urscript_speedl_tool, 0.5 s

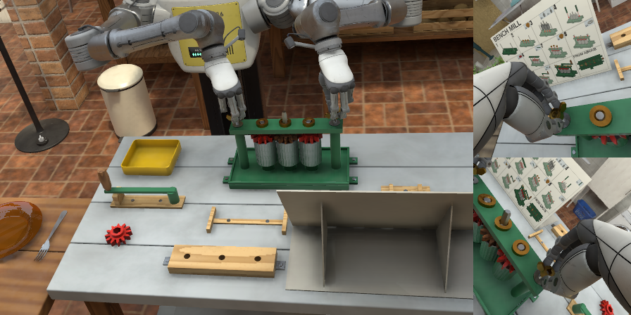R -115 806 1166, 0 100 0, 27 0 -96, 14, tips 16 35 134, 26 65 135, 6 65 135, -11 46 60. L 133 805 1126, 0 100 0, -26 0 97, 14, tips 16 -35 134, 26 -65 135, 6 -64 134, -11 -46 60. Camera 1006, -9 63 77, 99 14 0

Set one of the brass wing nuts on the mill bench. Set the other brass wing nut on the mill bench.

speedl(in_tool([-0.112, -0.052, 0.015, 0.00, 0.00, 0.29]), a=5) # right
rq_move(254) # right
set_thumb([0.000, 0.001, -0.001]) # right
set_index([0.000, 0.000, 0.000]) # right
set_middle([-0.001, -0.002, 0.000]) # right
set_ring([0.000, 0.000, 0.000]) # right
speedl(in_tool([-0.117, -0.047, 0.013, 0.00, 0.00, 0.28]), a=5) # left
rq_move(255) # left
set_thumb([0.000, 0.000, 0.000]) # left
set_index([0.000, 0.000, 0.000]) # left
set_middle([0.000, 0.000, 0.000]) # left
set_ring([0.000, 0.000, 0.000]) # left
